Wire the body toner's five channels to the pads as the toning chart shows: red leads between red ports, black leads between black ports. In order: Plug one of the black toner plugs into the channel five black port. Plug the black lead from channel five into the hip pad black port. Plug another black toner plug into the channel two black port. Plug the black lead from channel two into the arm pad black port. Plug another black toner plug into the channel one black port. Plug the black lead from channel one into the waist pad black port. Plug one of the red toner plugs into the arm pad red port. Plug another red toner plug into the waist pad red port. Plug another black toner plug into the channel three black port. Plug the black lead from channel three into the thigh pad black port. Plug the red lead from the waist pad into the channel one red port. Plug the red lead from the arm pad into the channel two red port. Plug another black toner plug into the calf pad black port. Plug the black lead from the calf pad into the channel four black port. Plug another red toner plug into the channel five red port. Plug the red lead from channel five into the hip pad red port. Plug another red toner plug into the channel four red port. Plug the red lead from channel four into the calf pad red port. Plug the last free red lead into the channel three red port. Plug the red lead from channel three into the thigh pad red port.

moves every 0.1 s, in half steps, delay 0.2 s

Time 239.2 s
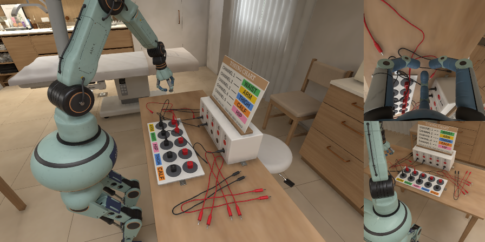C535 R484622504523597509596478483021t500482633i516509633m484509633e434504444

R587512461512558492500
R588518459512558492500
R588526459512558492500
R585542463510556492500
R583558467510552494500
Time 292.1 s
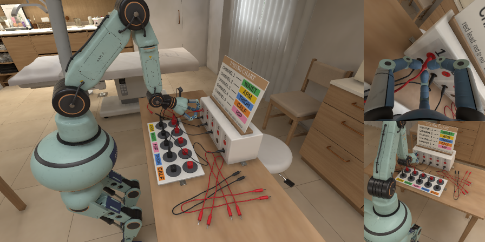C535 R518632460581550531547476415011t500487633i512507633m488507633e457515432

Rt500505500i496498500m505497500
Rt500504497i495497497m505497496
Rt500512490i485491487m516491486
Rt500519484i476486477m524486476
Rt500521482i474485473m526485472
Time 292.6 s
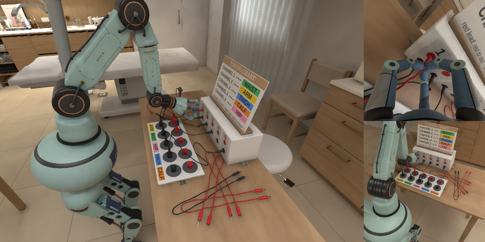C535 R518632460581550531547476415005t500490633i509505632m490505634e457514432

R506500502i475486475
R512500502
R518498505i480488481m526485472
R524498505
R528496507
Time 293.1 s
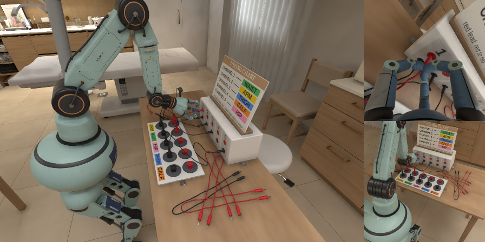C535 R519632460580551531548476416001t500491633i504503628m491505634e457514432

R530498507
R530500507
R524500507
hold
R522502507
